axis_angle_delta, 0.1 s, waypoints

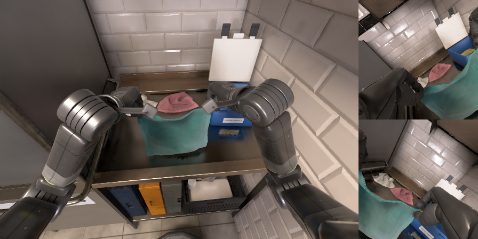R 445 -144 1138, 33 13 -94, 93 11 34, 0, tips 15 39 124, 22 51 126, 7 48 125, -12 47 121, -27 49 109. L 444 80 1137, 33 -13 -94, -93 10 -34, 0, tips 14 -38 125, 22 -51 126, 7 -49 125, -12 -47 122, -27 -49 109. Base. Head -6 46. Camera 72 -8 1476, 69 -7 -72, -10 -100 0

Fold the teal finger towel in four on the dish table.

right position: 0.0 0.0 0.0; rotation: 0.22 0.97 0.05 0.3; thumb: 0.5 3.6 -1.9; index: -0.3 -2.1 -1.1; middle: -0.2 -1.0 -0.5; little: 0.0 0.0 0.0
left position: 0.0 0.0 -0.1; thumb: 0.5 -4.0 -2.1; index: -0.3 2.4 -1.1; middle: -0.2 0.9 -0.5; ring: 0.0 0.0 0.0; little: 0.0 0.0 0.0
base: 0.0 0.0 0.0
head: 0.9 0.1
